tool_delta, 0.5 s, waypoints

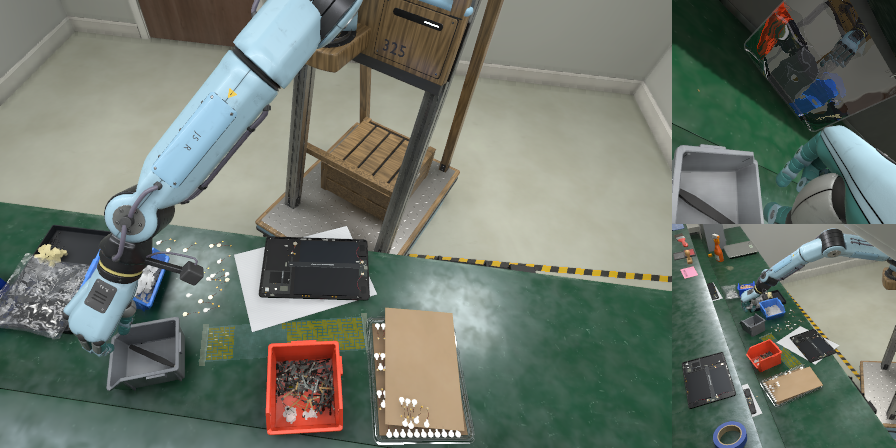R -329 653 240, -22 97 0, -38 -9 -92, 8, tips 15 30 125, 15 63 125, 6 44 74, -10 40 66, -22 39 59. Camera 765, 4 80 59, 100 -4 0

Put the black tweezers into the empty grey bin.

R486506436500498500501t500499500i500500500m500500500r500500500l500500500
